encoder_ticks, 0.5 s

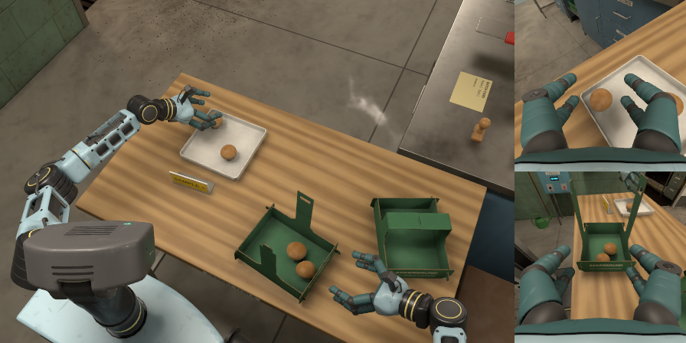R joints 44 102 -66 110 164 -65 -15, 372 -291 170, 13 90 -41, 99 -14 0, 79, tips 18 -48 131, 19 48 131, -19 48 131, -19 -48 132. L joints 46 46 -42 75 77 -39 58, 693 271 101, 73 -41 -55, -56 -81 -14, 64, tips 19 40 131, 19 -40 131, -19 -40 131, -19 40 131. Torso joints 738. Base. Camera -11 -300 1159, 46 27 -85, 47 -88 -3
2554,3205,1298,3297,3914,1306,1878,79,18,-48,131,19,48,131,-19,48,131,-19,-48,132,2566,2572,1571,2905,2927,1604,2708,64,19,40,131,19,-40,131,-19,-40,131,-19,40,131,738,0,0,2048

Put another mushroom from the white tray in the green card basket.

2554,3205,1298,3297,3914,1305,1878,80,18,-47,131,19,48,130,-19,48,130,-19,-48,132,2570,2551,1562,2882,2884,1627,2744,64,19,41,131,19,-40,131,-19,-40,131,-19,40,131,738,0,0,2048
